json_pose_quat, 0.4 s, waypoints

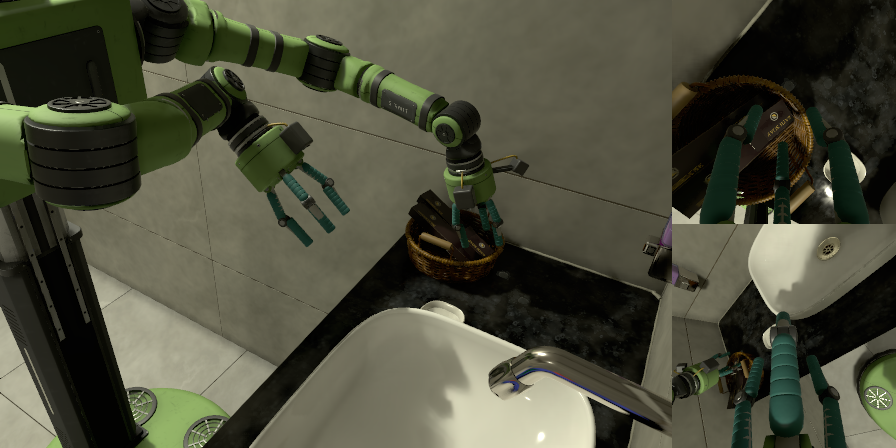R 443 143 242, 75 5 -66, -10 -98 -19, 66. L 581 473 84, 33 11 -94, 90 -34 28, 58. Camera 789 -384 672, -44 70 -56, 84 54 2
{"right": {"position": [0.443, 0.143, 0.242], "rotation": [0.067, -0.908, 0.083, -0.405], "gripper": 0.066}, "left": {"position": [0.581, 0.473, 0.084], "rotation": [0.052, 0.799, 0.574, 0.170], "gripper": 0.058}}

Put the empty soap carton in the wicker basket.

{"left": {"position": [0.564, 0.467, 0.180], "rotation": [0.052, 0.800, 0.575, 0.167], "gripper": 0.090}}
